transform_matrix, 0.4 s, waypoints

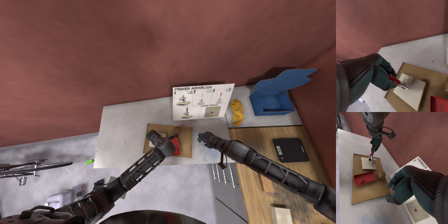R 334 -191 229, 0 1 -100, 64 77 1, 22, tips 15 29 125, 24 65 126, 6 65 125, -10 41 66. L 343 98 161, 0 -1 -100, -55 -83 1, 9, tips 15 -34 125, 24 -59 126, 7 -59 126, -10 -40 66. Base. Head 6 69. Camera 216 6 971, 36 4 -93, 11 -99 0
right matrix: -0.765 0.644 0.001 0.334 0.644 0.765 0.008 -0.191 0.004 0.006 -1.000 0.229; gripper: 0.022; thumb: 0.015 0.029 0.125; index: 0.024 0.065 0.126; middle: 0.006 0.065 0.125; ring: -0.010 0.041 0.066
left matrix: 0.834 -0.552 -0.004 0.343 -0.552 -0.834 -0.007 0.098 0.001 0.008 -1.000 0.161; gripper: 0.009; thumb: 0.015 -0.034 0.125; index: 0.024 -0.059 0.126; middle: 0.007 -0.059 0.126; ring: -0.010 -0.040 0.066
base: 0.000 0.000 0.000
head: 0.106 1.199

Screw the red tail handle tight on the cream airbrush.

right matrix: -0.761 0.649 -0.003 0.334 0.649 0.761 0.008 -0.191 0.008 0.005 -1.000 0.229; gripper: 0.023; thumb: 0.015 0.028 0.125; middle: 0.006 0.066 0.125
left matrix: 0.542 -0.840 0.002 0.344 -0.840 -0.542 -0.004 0.098 0.004 0.000 -1.000 0.160; gripper: 0.000; thumb: 0.016 -0.048 0.120; index: 0.023 -0.052 0.123; middle: 0.006 -0.053 0.123; ring: -0.010 -0.040 0.063
base: 0.000 0.000 0.001
head: 0.110 1.198
